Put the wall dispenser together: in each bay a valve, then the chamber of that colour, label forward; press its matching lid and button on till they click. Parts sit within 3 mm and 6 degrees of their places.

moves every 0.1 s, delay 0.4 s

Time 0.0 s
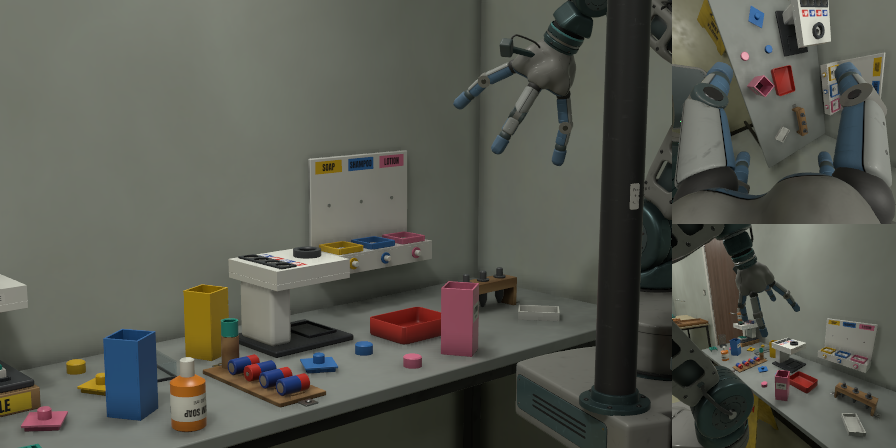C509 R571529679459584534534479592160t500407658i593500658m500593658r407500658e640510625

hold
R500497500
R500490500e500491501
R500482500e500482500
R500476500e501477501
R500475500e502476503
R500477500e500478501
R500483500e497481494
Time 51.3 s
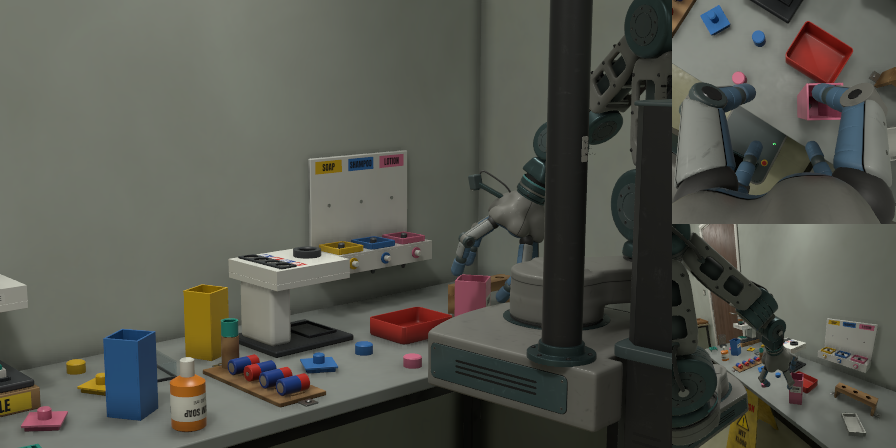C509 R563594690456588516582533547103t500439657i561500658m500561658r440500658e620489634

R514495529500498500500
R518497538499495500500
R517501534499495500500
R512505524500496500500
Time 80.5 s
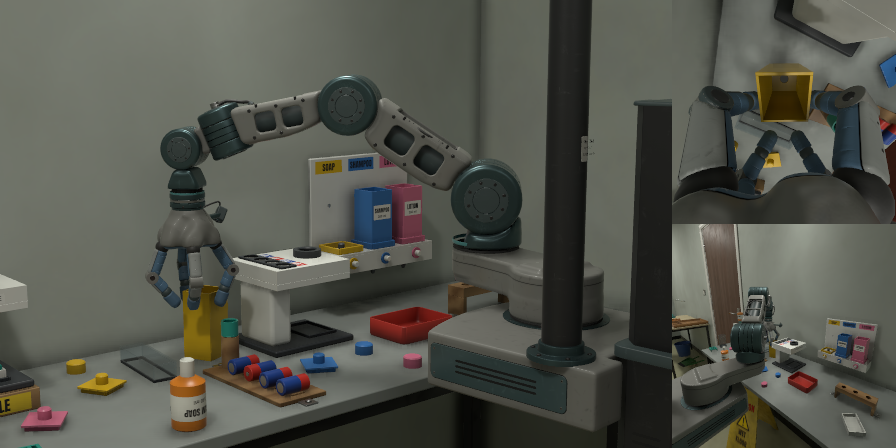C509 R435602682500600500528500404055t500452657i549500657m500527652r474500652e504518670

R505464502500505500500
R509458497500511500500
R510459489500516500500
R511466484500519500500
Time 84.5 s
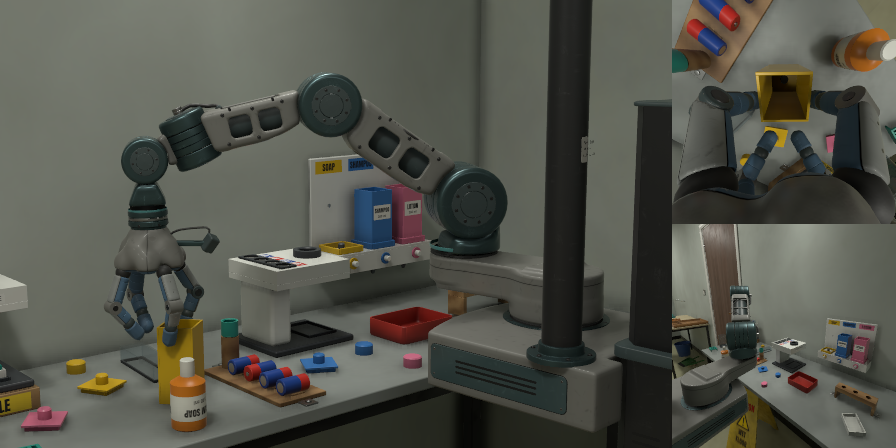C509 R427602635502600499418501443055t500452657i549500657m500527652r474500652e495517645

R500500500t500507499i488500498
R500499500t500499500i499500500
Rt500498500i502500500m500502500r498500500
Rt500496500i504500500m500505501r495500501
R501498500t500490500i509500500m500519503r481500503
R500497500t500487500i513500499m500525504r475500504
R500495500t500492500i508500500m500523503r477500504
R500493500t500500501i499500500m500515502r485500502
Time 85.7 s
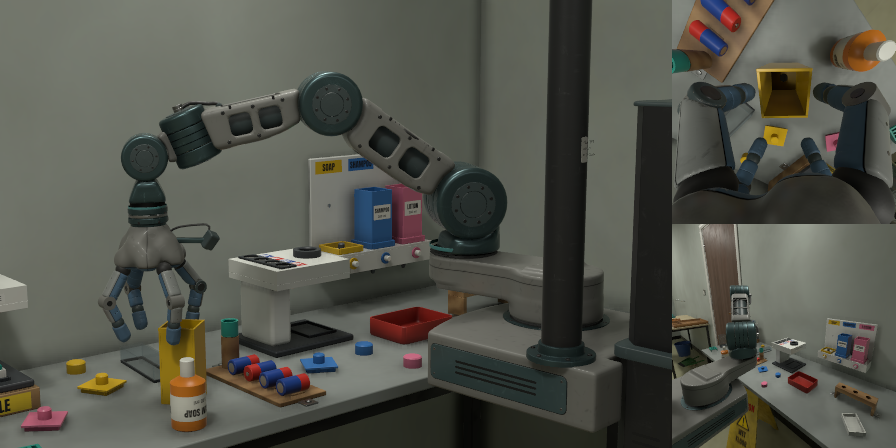C509 R427600635502600499418501443095t500438657i563500657m500552656r448500656e495517645

R505472505493525500500t500498500m500503500r497500500
R508480506490532499500
R512487508488536497500i501500500
R514491510487537496500
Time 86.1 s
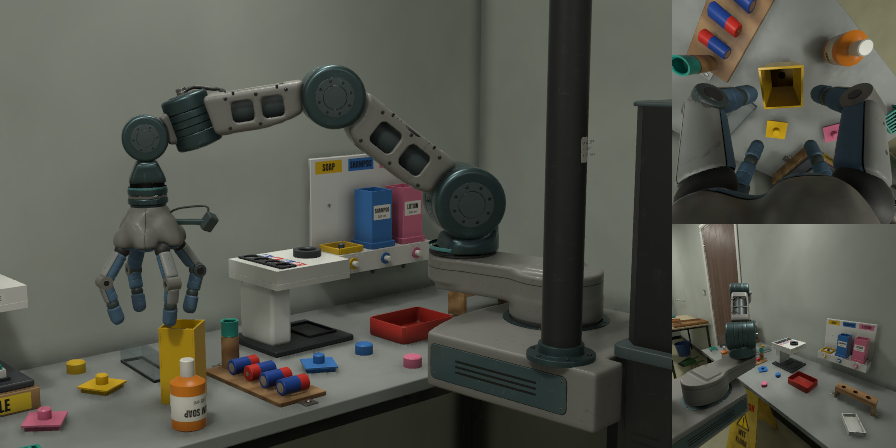C509 R427593635502600497415500447097t500442657i559500657m500557657r442500657e496514646

R516497511487537495500
R517503511487536493500
R515509510487535491500
R512513508487535490500
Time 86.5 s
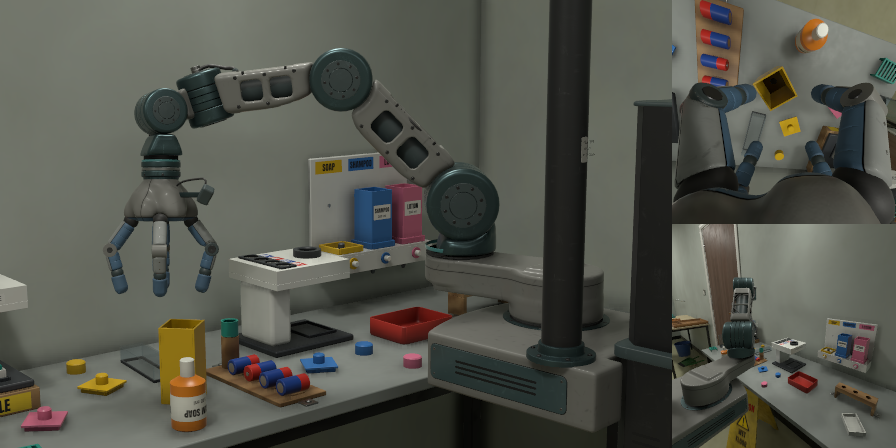C509 R431584637499599483400498494101t500440657i560500657m500560657r440500657e500508652

R509516506487533490500
R506516505488529490500
R503516504491521492500
R501514502494514494500
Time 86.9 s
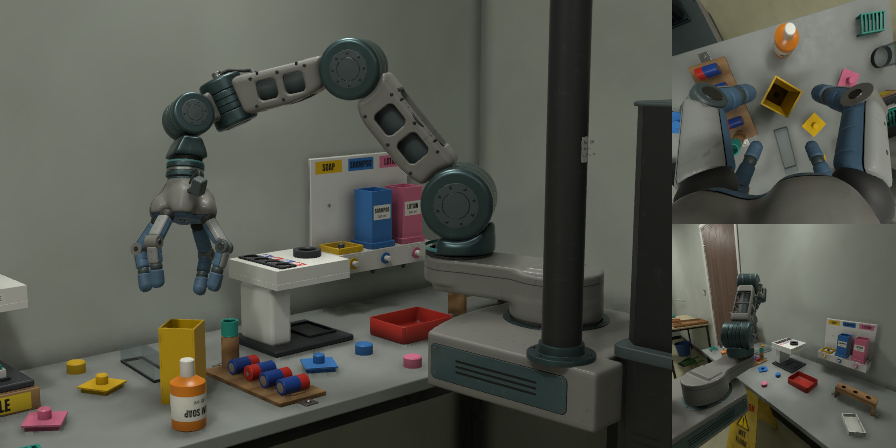C509 R436584641496595469408509539101t500440657i560500657m500560657r440500657e505504659

R501510501496508497500
R500505501
hold
R500500500500500500500
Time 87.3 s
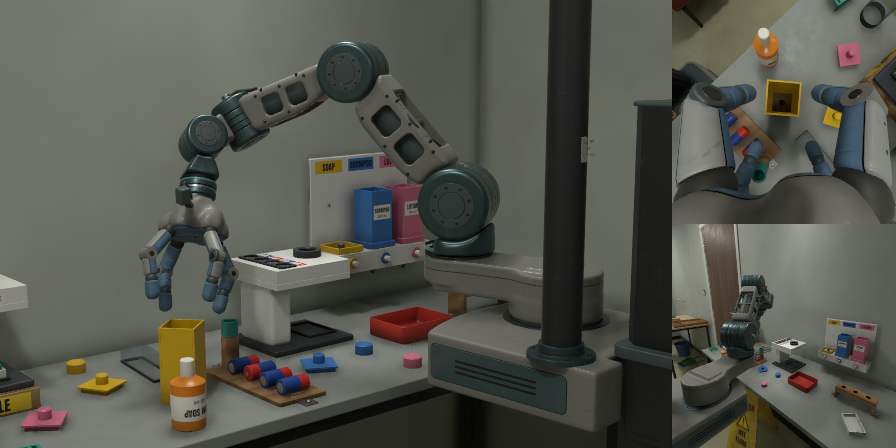C509 R439592643493589455437531571101t500440657i560500657m500560657r440500657e505505664

hold
hold
R500504498
R501509496
R501517496
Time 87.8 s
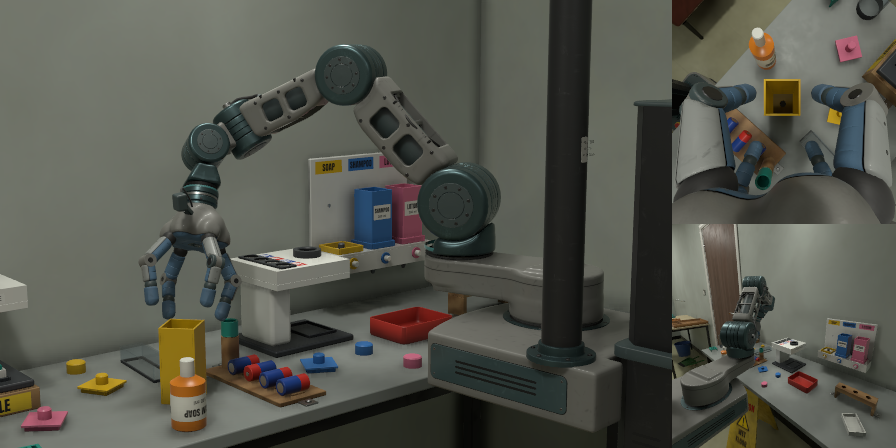C509 R439594643492588453441534573101t500440657i560500657m500560657r440500657e504506665

R501523498501500500500
R501523500
R501518502t500506500i494500500m500494500r506500500
R501511502t500512500i488500500m500488500r512500500
R500506501t500512500i488500500m500488500r512500500
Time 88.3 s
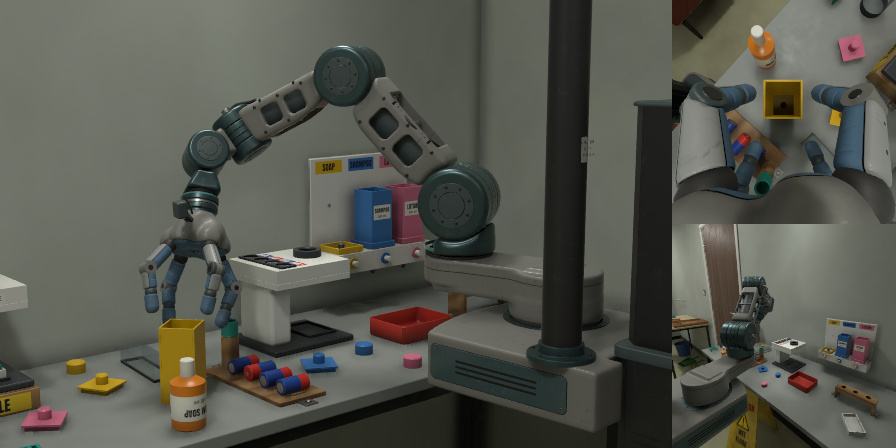C509 R439598642492588453441534573101t500440657i560500657m500560657r440500657e503507665

Rt500512500i488500500m500488500r512500500
Rt500499500i501500500m500489500r512500500
R501501501t500505499i491500499m500494499r506500499
Rt500510497i480500495m500488496r512500496
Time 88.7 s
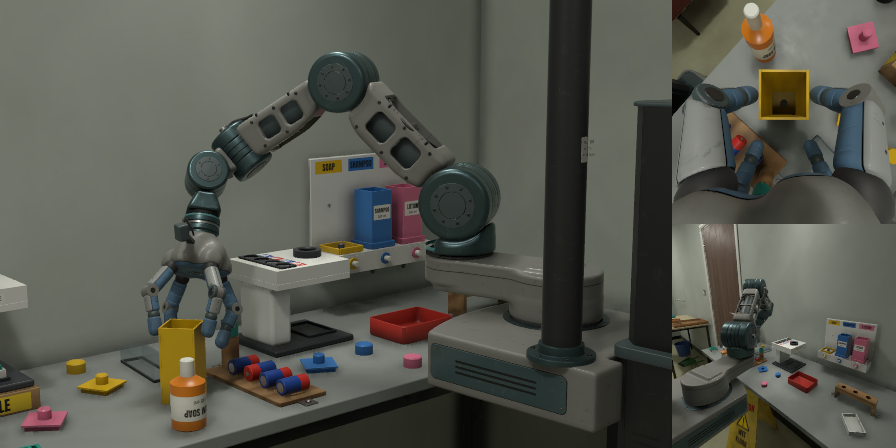C509 R440605642492588454441533573091t500446657i555500657m500555657r445500657e501509665

Rt500516496i473500493m500483494r517500494
Rr514500495
Ri476500494
Rm500498500r502500500
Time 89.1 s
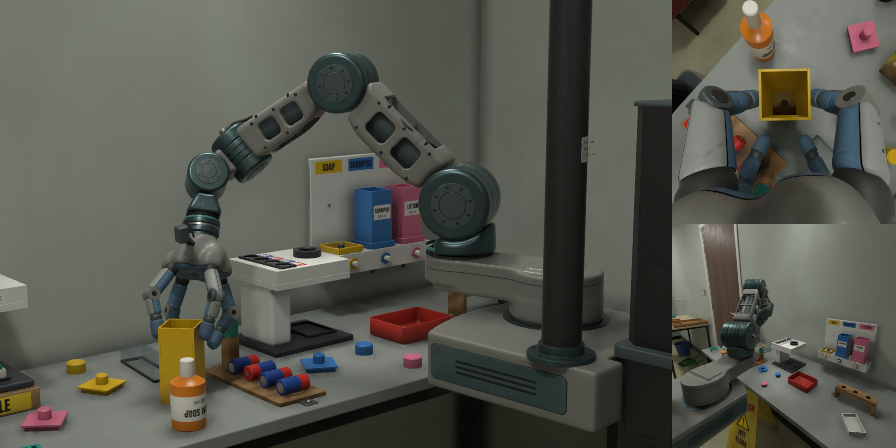C509 R439606642492588454441533573074t500450658i552500658m500543657r457500657e501509665

hold
R500499500
R499497500
R499488498
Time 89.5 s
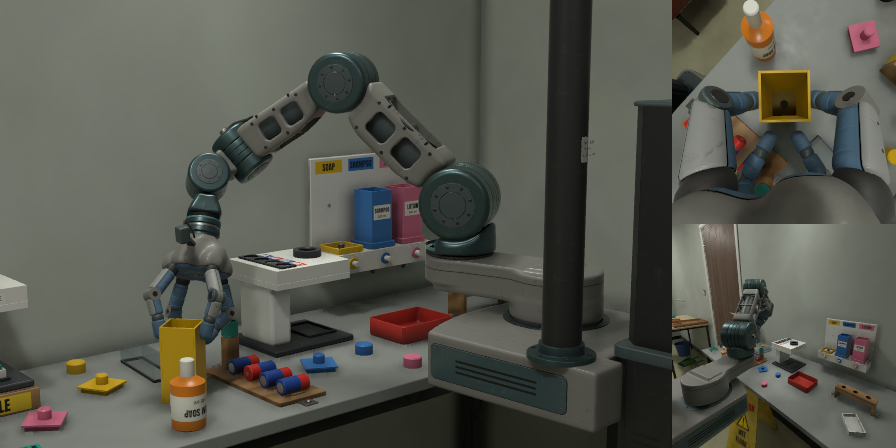C509 R440606642492588454441533573055t500452657i549500657m500527652r473500652e501509665

R500475496
R503464501500503499500
R508457510501506497500
R514456521503512496500
R518459529505517494500
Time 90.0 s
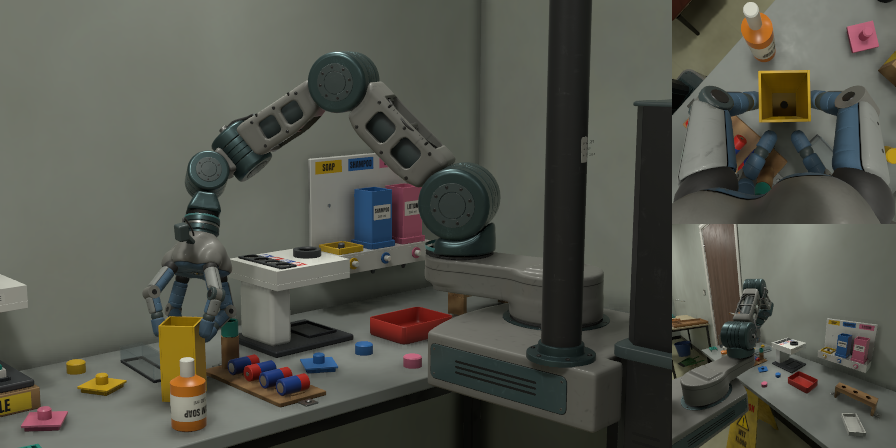C509 R440604642492589454441533573056t500452657i549500657m500527653r473500652e502509665

R522463535506522493500e533482503
R523468539506525493500
R524471541506526494500
R524474542506526494500
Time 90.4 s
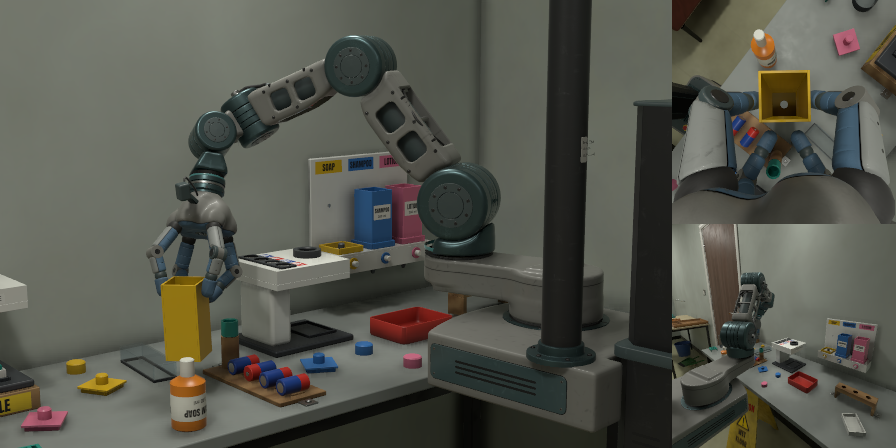C509 R442587646491590457449533580056t500452657i549500657m500527653r473500652e510502664

R524477542506526495500
R525479544506527496500
R526480544506527497500
R526481545506527498500
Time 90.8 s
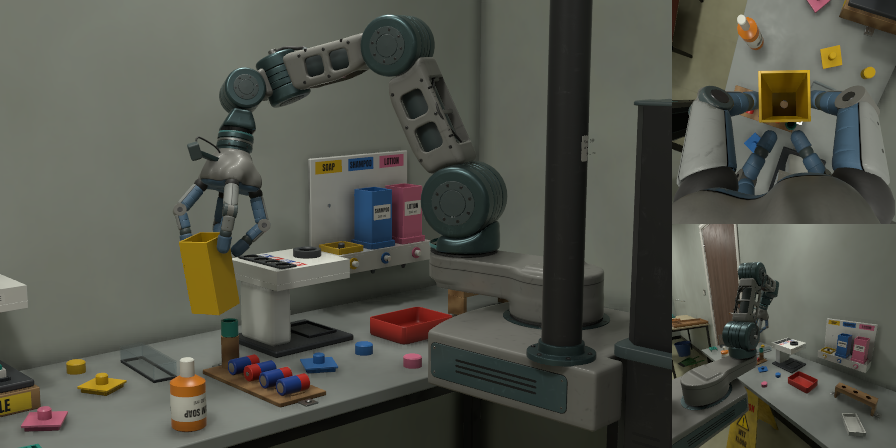C509 R452573662486594469483528594056t500452657i549500657m500527653r473500652e524494665

R526483545505527499500i476501494
R526484545505527500500i476501494
R526486546505527501500i476501494
R527488546505527502500i476501494
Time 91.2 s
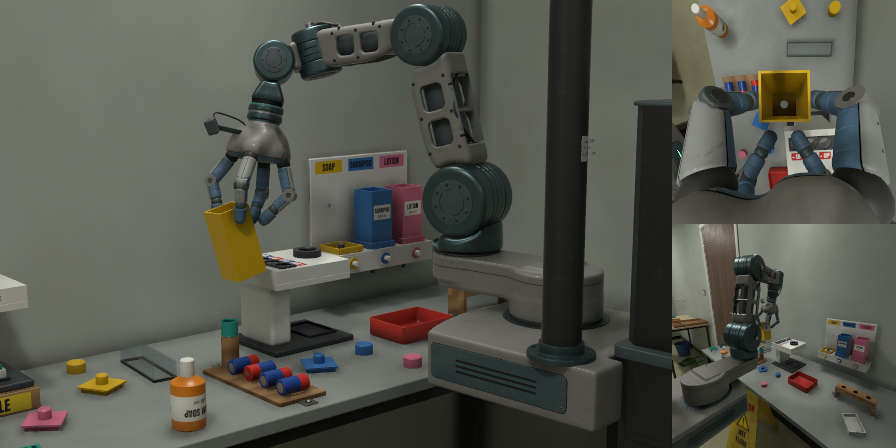C509 R462564681482597484523520595056t500452657i549500657m500527653r473500652e536491663

R528490547504528503500i476501494
R528492546504527504500i476501494
R527494547504527505500i476502494
R527496547504527506500i476502494
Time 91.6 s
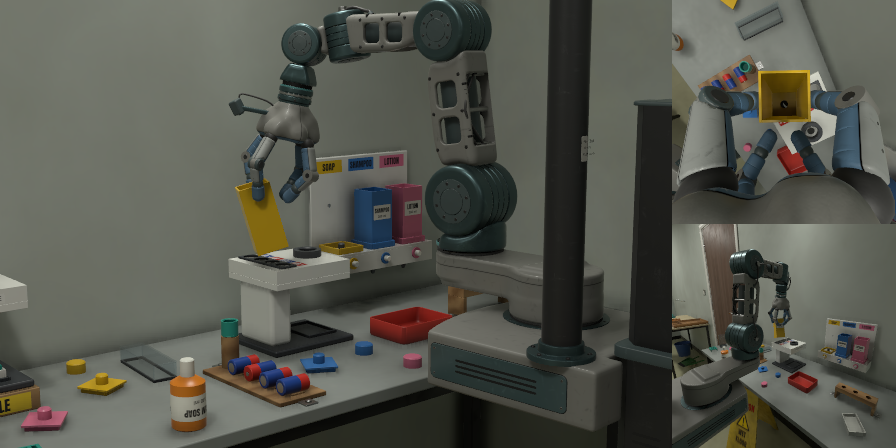C509 R473557701478598499558514580056t500452657i549500657m500527653r473500652e545489661

R528499547504527507500i476502494
R528502546504526508500i476502494
R528506546504525509500i476502494
R528511546503523509500i476502494
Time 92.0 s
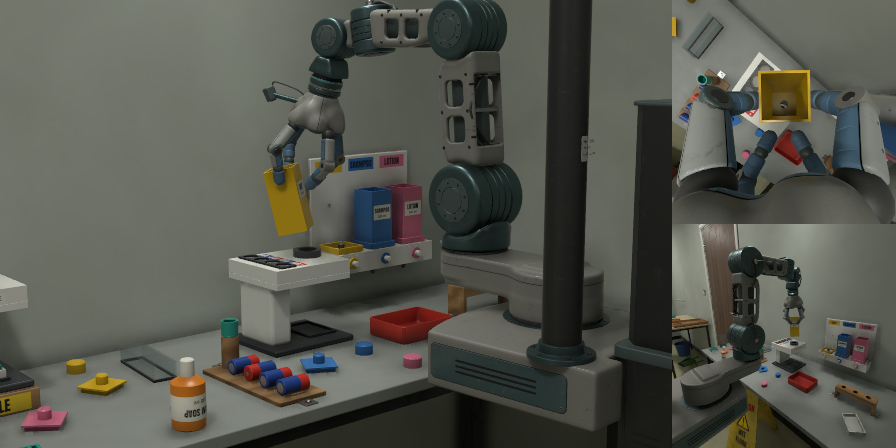C509 R484554722475596513585515551056t500452657i549500657m500527653r473500652e550489661

R526517542503519508500i476502494
R522521537502513506500i476502494
R516522528502508503500i476502494
R510519519501504502500i476502494
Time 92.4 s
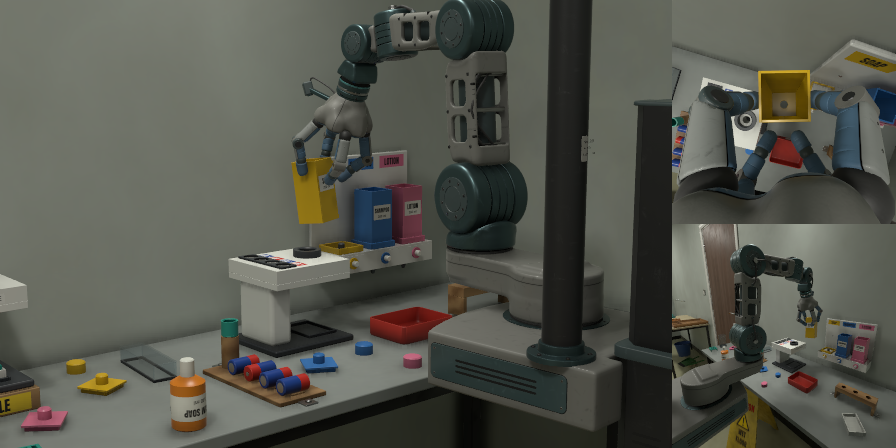C509 R496555742472592528596524517056t500452657i549500657m500527653r473500652e553489664

R505513510i476502494
R502507504i476502494
Ri476502494
Ri476502494
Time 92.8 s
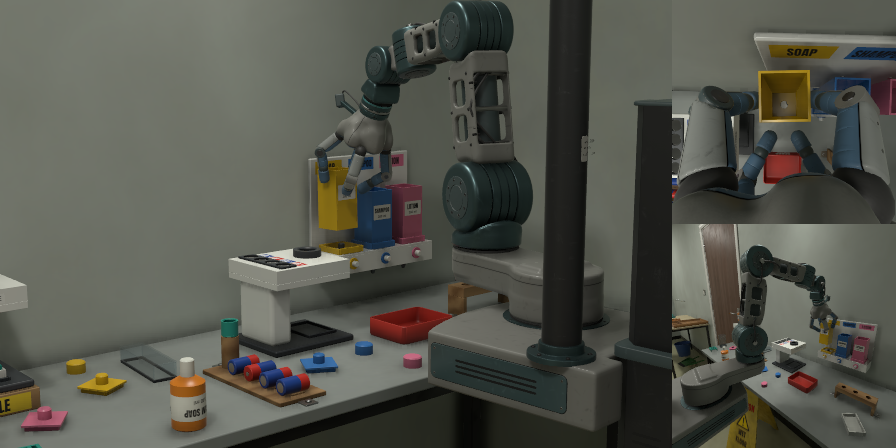C509 R505563758471589536595532497056t500452657i549500657m500527653r473500652e554490671

R500500500i476502494
Ri476502494
Ri476502494
Ri476502494
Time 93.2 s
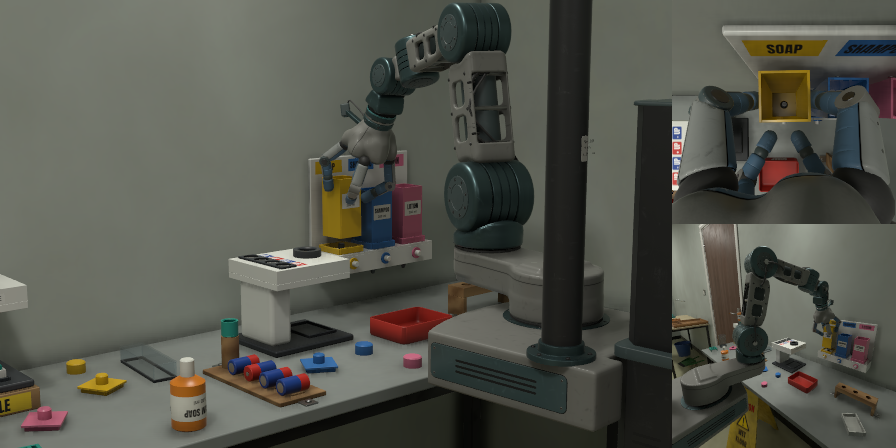C509 R507567761471588536594533496056t500452657i549500657m500527653r473500652e554490674

Ri476502494
Ri476502494
R499501500501501500500i476503494
R498503500501502499500i476503494
R498508500i476503494
R498511500i475503494
R499512501i475503494
R500511500i476503494
R500511500i476503494
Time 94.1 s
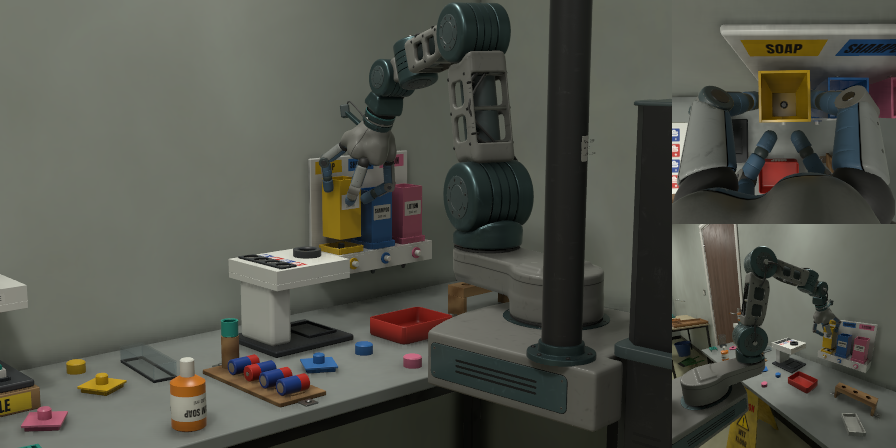C509 R506567761472588538594533495056t500452657i549500657m500527653r473500652e553490674

R500510500i476503494
R500507500i476503494
R500503499i476503494
R500503499i476503494
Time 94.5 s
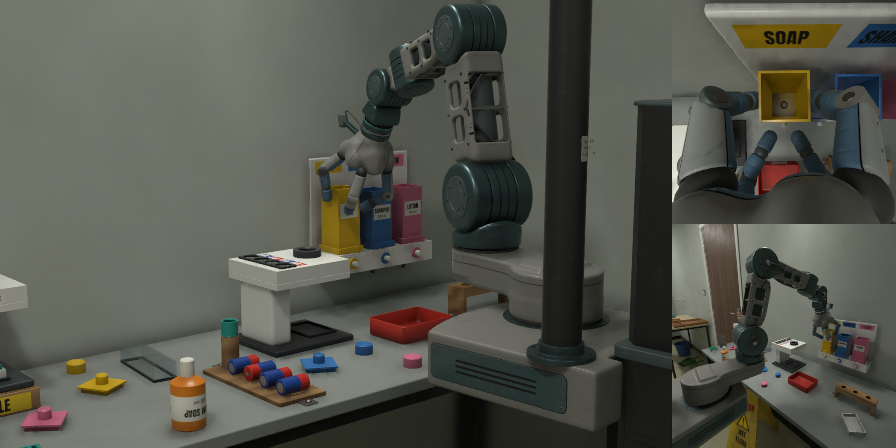C509 R506572761472588538594532494056t500452657i549500657m500527653r473500652e552491675

Ri476503494
Ri476503494
Ri476503494
Ri475503494
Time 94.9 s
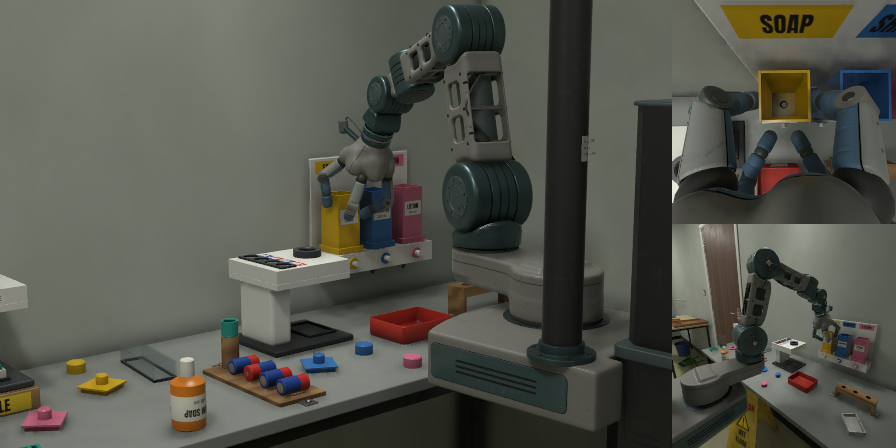C509 R506575762472588538594533494056t500452657i549500657m500527653r473500652e552491676

R500502500t500507499i487502498
R500500500t500501500i501500500
Rt500498500i502500500m500502500r498500500
R499499500t500496500i504500500m500505501r495500501
Rt500490500i509500500m500519503r481500503
R500498499t500486500i512500500m500525504r475500504
R501497498t500492500i508500499m500523503r477500503
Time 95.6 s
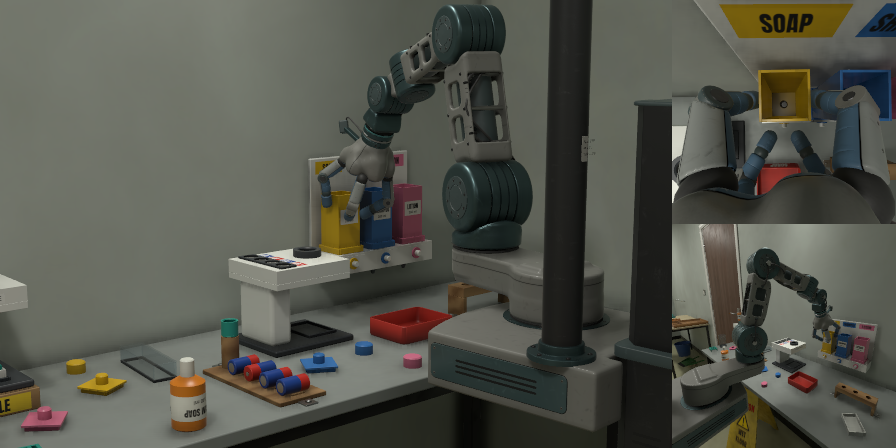C509 R506575762472588538594533494057t500451657i551500658m500527653r473500652e552491676

R502495498t500500501i500500499m500515502r485500502
R503491497i496500500m500508501r492500501
R504484496
R502482486t500511500i489500501m500488501r512500501
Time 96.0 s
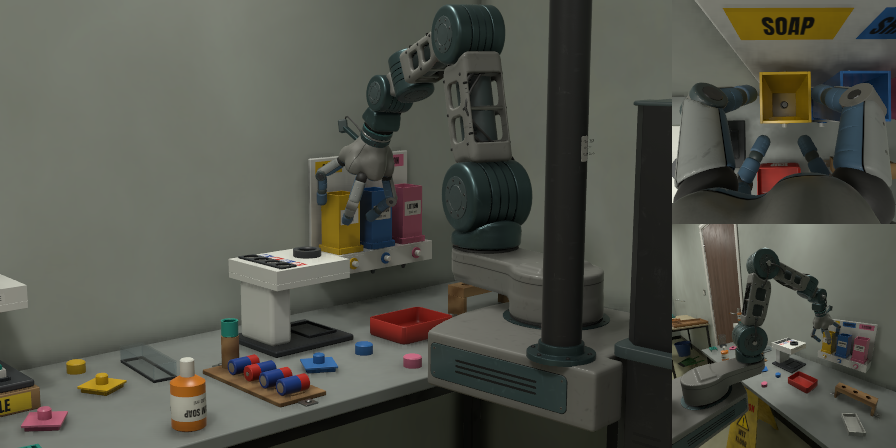C509 R506574761472588538594533494088t500439657i561500658m500546656r454500656e552491676

R497485472500498500500t500512499i488500500m500488500r512500500
R492491458499493499500t500512500i488500500m500488500r512500500
R489495449498487499500t500512500i488500500m500487500r513500500e514498469
R489500446497483499500t500512500i488500500m500488500r512500500
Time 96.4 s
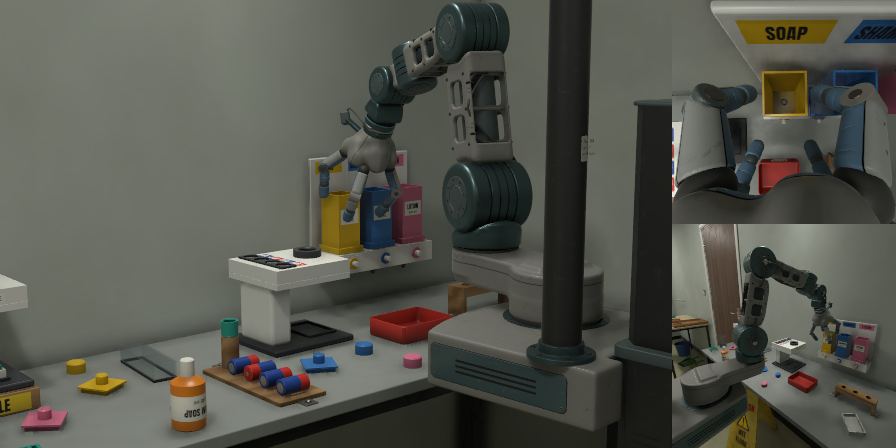C509 R507569760472588538594533494096t500442658i558500657m500557657r443500657e553490673

R489504446497481499500t500507500i488500500m500494500r505500500
R488508445498480499500t500505500i495500500m500495500r504500500
R487511445498479500500t500501500i499500500m500498500
R488513447498479501500t500505499i494500498m500491498r509500498
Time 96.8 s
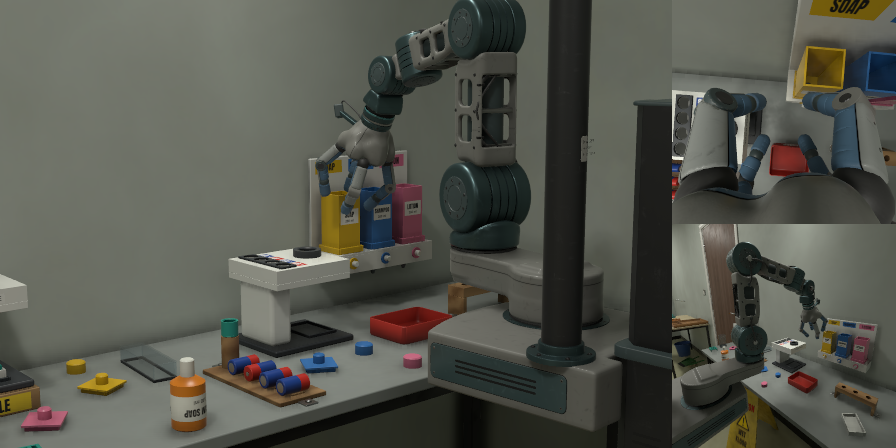C509 R504566741468589533595532506063t500458658i544500658m500540658r460500658e557489660

R489516448498479502500t500501500i499500500m500498500r501500500
R490516456499483502500t500506498i490500497m500491497r509500497
R494511472499489501500t500500501i500500501m500503501r498500501
R496508483499493501500t500499501r497500501
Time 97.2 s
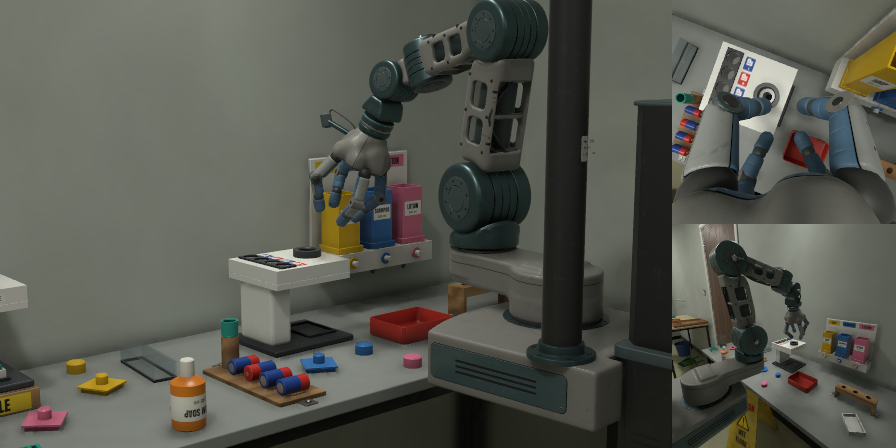C509 R499569718461590521589532532051t500464658i536500658m500534658r465500658e563490649

R497507488499494501500m500505501
R497506488500495501500t500499500
R498506487500495501500r499500500
R497506488500495501500e514500511
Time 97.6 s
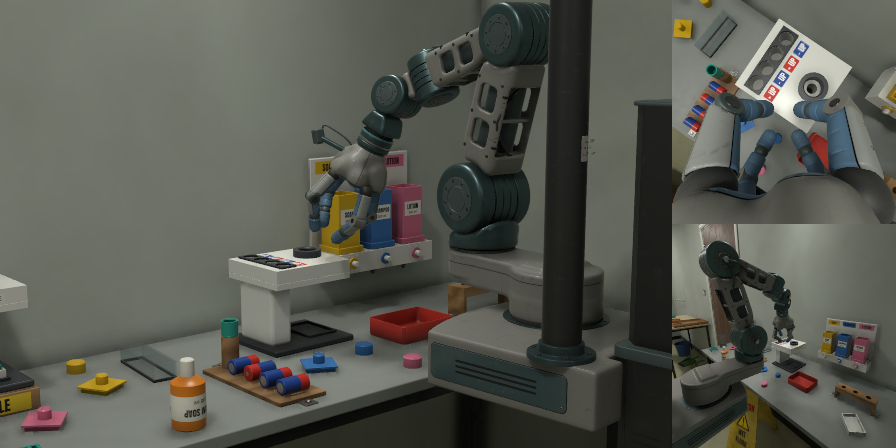C509 R495575702456589511580534550043t500468657i531500656m500530657r470500657e567492644

R497507488500495500500e527498527
R497510484500493501500e530496536
R495514477500490502500e523495536
R494517472500488503500e513495531
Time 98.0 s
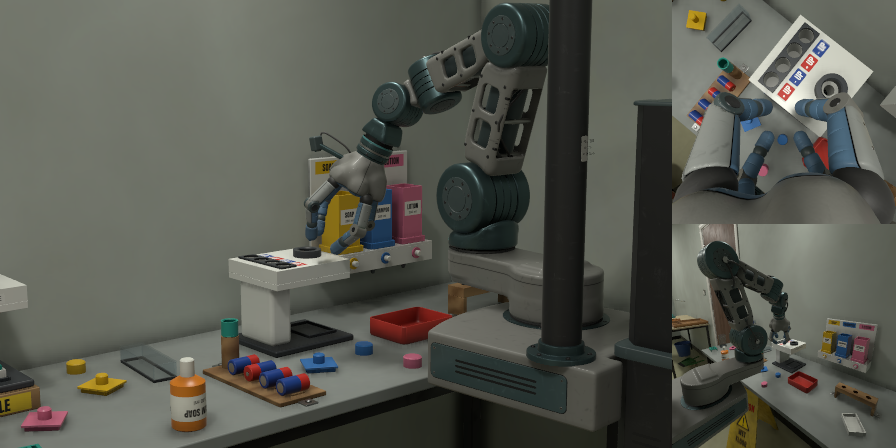C509 R494578696453588508575535556048t500466658i533500658m500533657r466500658e568492643

R493522469500486504500e502495528
R493530464501484505500e489496527
R492538464501483505500e475498524
R492541469501485504500e464503520
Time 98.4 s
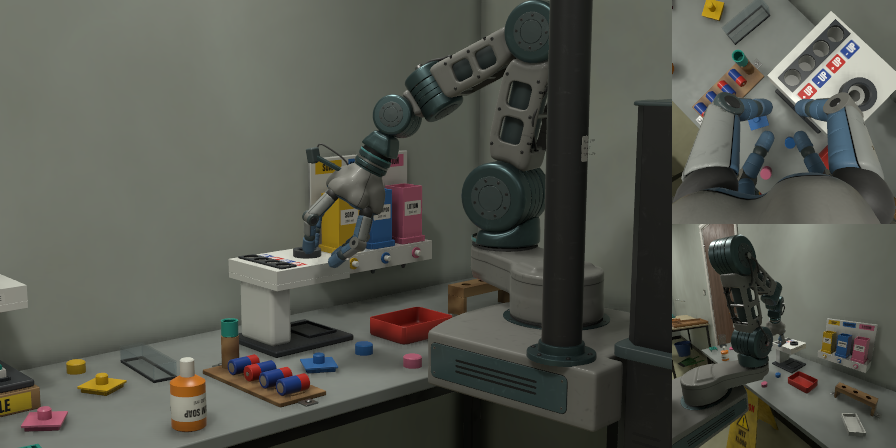C509 R492583688452587503568536564048t500466658i533500658m500533657r466500658e578490656

R493538478500490503500e463508515
R496529486500494502500e471509509
R497518493e482508505
R498509497e492504502
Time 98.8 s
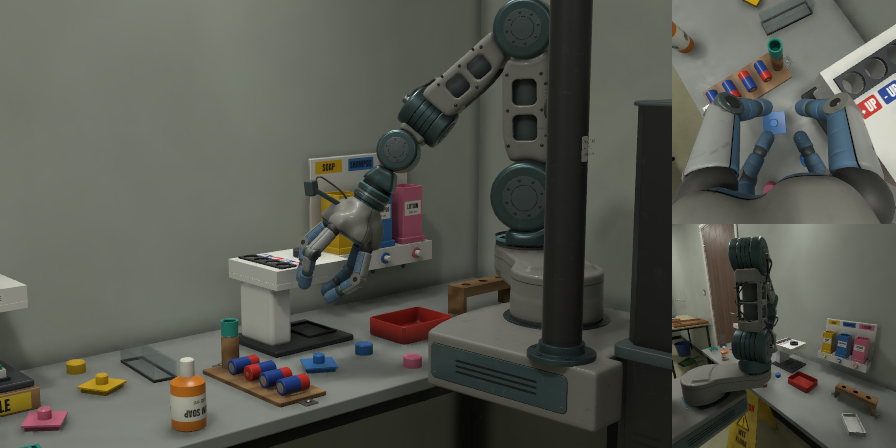C509 R489596674447584492550538578048t500466658i533500658m500533657r466500658e574489667

R499504499e497503501
hold
hold
hold
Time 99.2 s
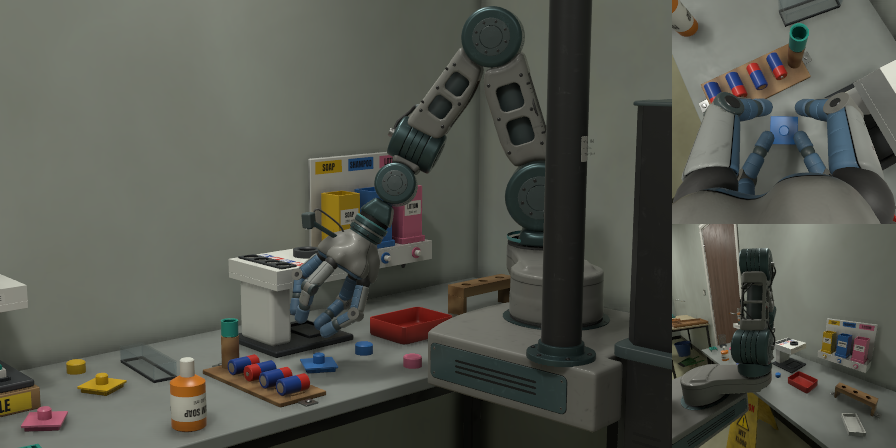C509 R487607669446583489543539582048t500466658i533500658m500533657r466500658e562492671

R499504499
R497509499
R496517500500501501500e484511504
R497523500e485514504
R501522500e487515504
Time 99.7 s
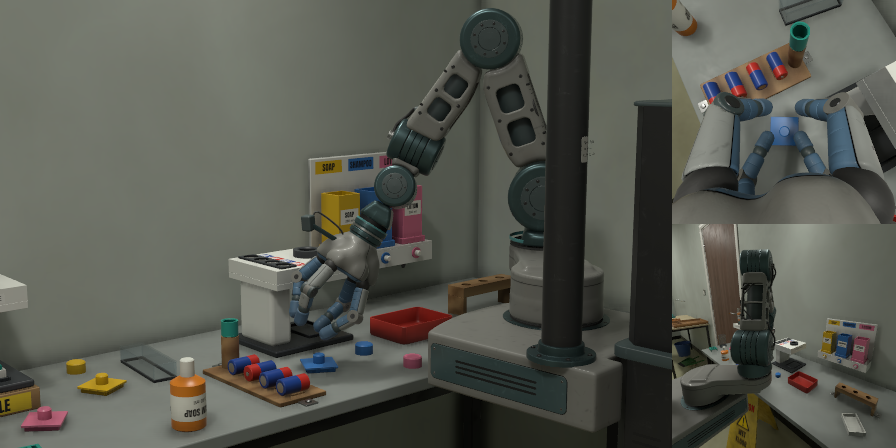C509 R487608669446583489543539581048t500466658i533500658m500533657r466500658e561493671

R502517500t500505500i495500500m500495500r505500500e491512504
R501511500e494508503
R501506500499501500500t500505500i495500500r505500500
Rt500505500i495500500m500495500r505500500
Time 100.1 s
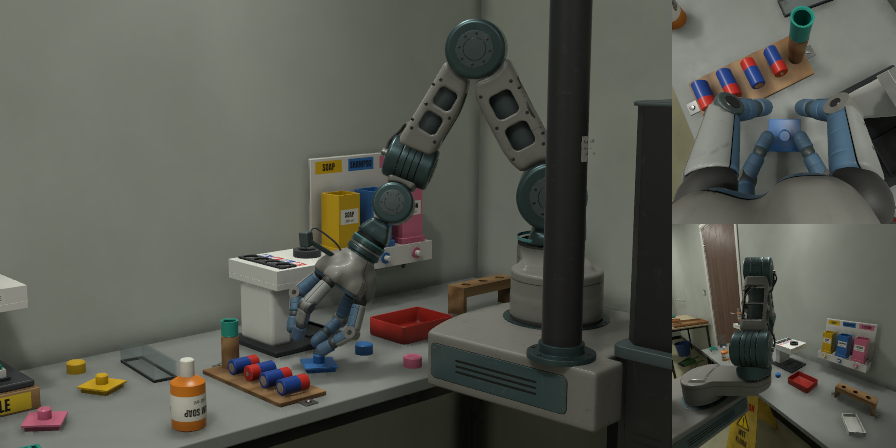C509 R486615669445583489543539581048t500466658i533500658m500533657r466500658e555497673

R501501500500500500500t500505500i495500500m500501500r505500500
R500501500t500505500i495500500r505500500
Rt500505500i495500500m500502500r502500500
Rt500505500i495500500r499500500
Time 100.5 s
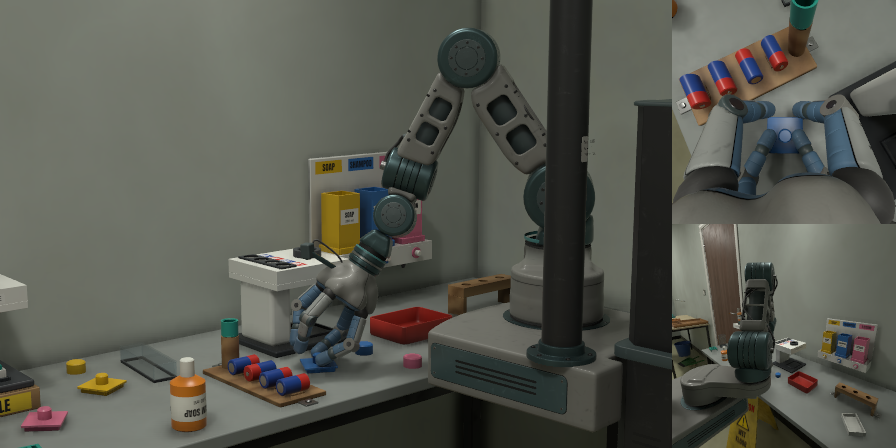C509 R486619669445583489544540581038t500472658i528500658m500529657r472500657e552500674

Rt500505500i495500500
Rt500505500i495500500r499500500
Rt500505500i495500500
Rt500506500i494500500
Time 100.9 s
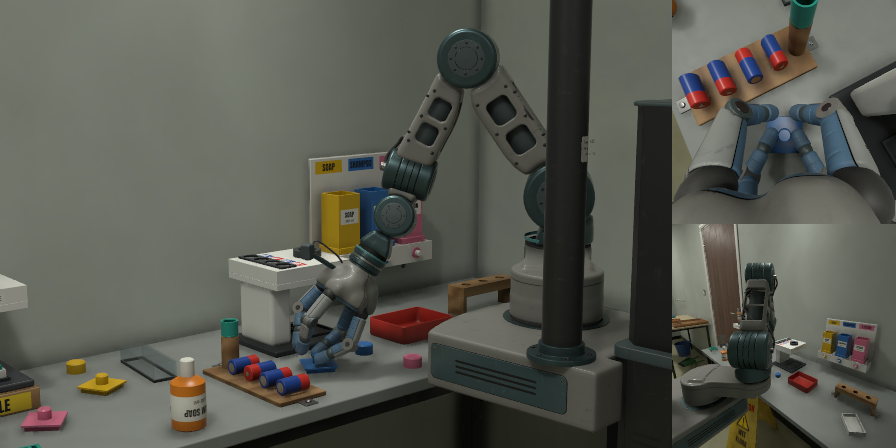C509 R486620669445583489543540581031t500478658i522500658m500528657r475500658e552500674

Rt500506500i494500500
Rt500506500i494500500
Rt500506500i494500500
Rt500506500i494500500
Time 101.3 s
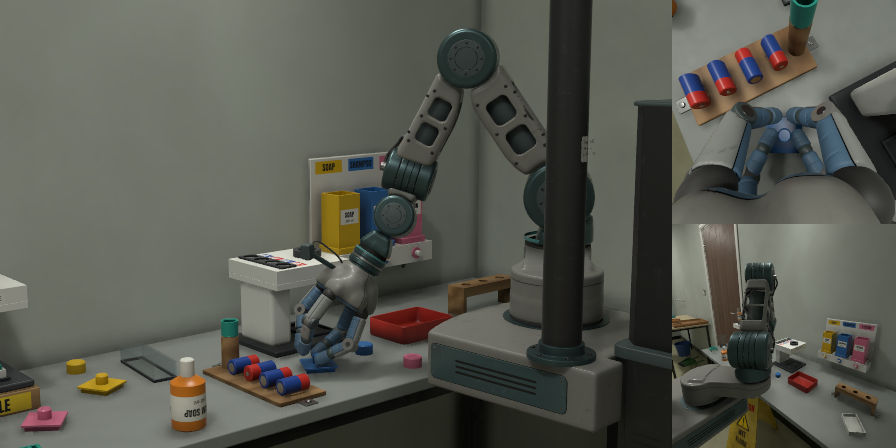C509 R486620669445583489544540581024t500484658i517500658m500528657r474500658e552500674

Rt500503498i496500498m500499500r503500499
Rt500504497i494500496m500497499r505500498
hold
Rt500506497i492500496m500495499r506500498
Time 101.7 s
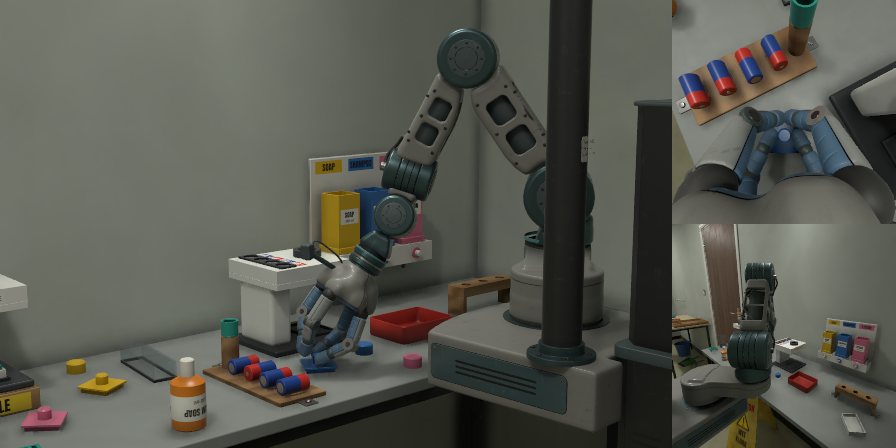C509 R486620669445583489544540581019t500490659i512500659m500528657r474500658e552500674

Rt500505498i493500497
R500499500
R499496500t500504498
R499490500500501500500m500496499
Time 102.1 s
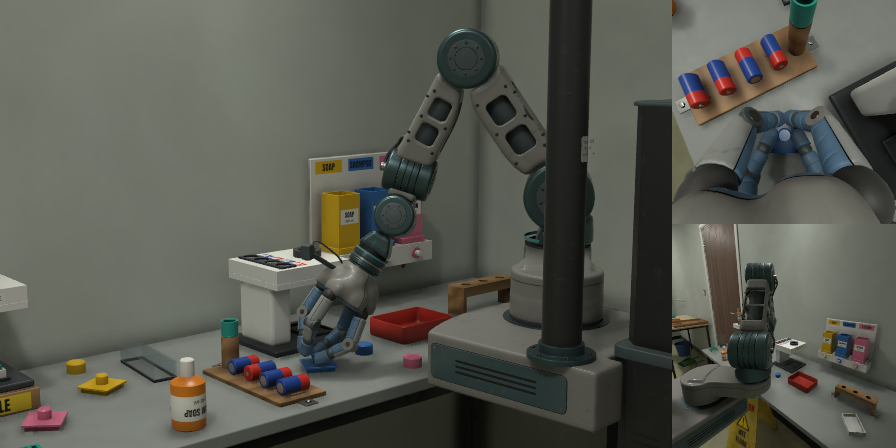C509 R487620669445583489544540581017t500491658i511500658m500527656r476500657e552500674

R499477501i494500497
R501464504500502499500
R507455512501505498500t500503498
R513453519501508498500
